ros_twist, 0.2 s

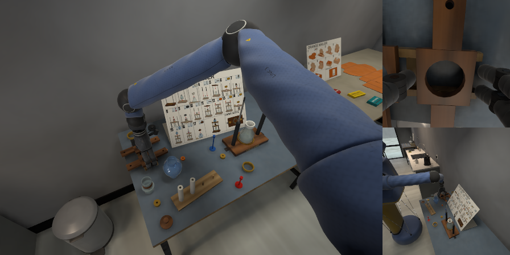R 724 111 35, -1 0 -100, -93 -38 1, 82, tips 0 -53 177, 15 51 178, -15 51 178. Base. Head -10 43. Camera 139 -17 771, 72 -13 -69, -18 -98 0

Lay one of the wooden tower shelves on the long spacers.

twist: {linear: {x: 0.006, y: 0.001, z: -0.002}, angular: {x: 0.00, y: 0.00, z: 0.00}}
gripper: {position: 0.072}
thumb: {thumb_x: 0.000, thumb_y: 0.027, thumb_z: 0.000}
index: {index_x: 0.000, index_y: -0.027, index_z: 0.000}
middle: {middle_x: 0.000, middle_y: -0.027, middle_z: 0.000}
cmd_vel: {linear: {x: 0.000, y: 0.000}, angular: {z: 0.00}}
head: {pan: 0.00, tilt: 0.00}
